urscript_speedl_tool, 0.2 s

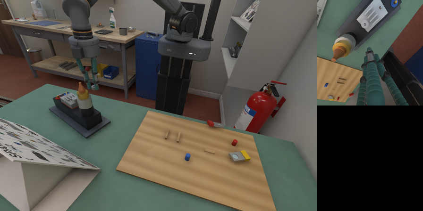R -260 344 579, 0 100 0, -83 0 56, 22. Base. Camera 507, 5 60 80, 100 -8 0

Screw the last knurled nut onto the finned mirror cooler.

speedl(in_tool([0.063, 0.224, -0.029, 0.00, -0.01, -1.26]), a=5)
rq_move(224)
set_base([0.000, 0.000, 0.00])
